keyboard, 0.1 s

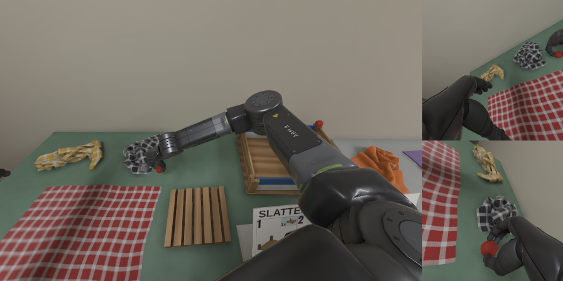R -225 562 395, 0 100 0, -83 0 56, 27, tips 14 26 124, 24 68 125, 5 68 125, -10 42 56, -22 42 51. L -478 312 146, 0 100 0, 26 0 -97, 96, tips 15 12 123, 21 -106 124, 4 -106 125, -13 -107 122, -28 -104 102. Base. Head -25 45. Camera 625, 0 71 71, 100 0 0

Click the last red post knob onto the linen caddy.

R> d9 r11 q2 x15
